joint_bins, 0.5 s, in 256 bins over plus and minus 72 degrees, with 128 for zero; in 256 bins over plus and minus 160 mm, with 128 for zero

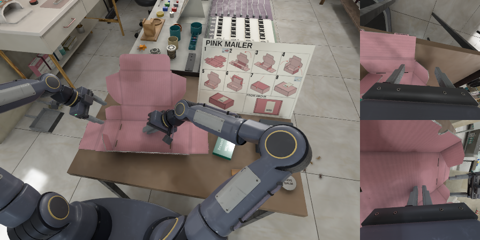R joints 29 45 54 108 -14 37 17, 427 10 20, -2 73 -68, -12 67 73, 11. L joints 34 19 31 104 -2 48 -89, 472 216 45, 23 -44 -87, 97 19 16, 79. Torso joints 411. Base. Camera 49 -205 677, 56 12 -82, 16 -99 -3

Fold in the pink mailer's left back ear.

128 128 128 128 128 128 128 33 132 110 134 152 139 120 125 184 128 128 128 128
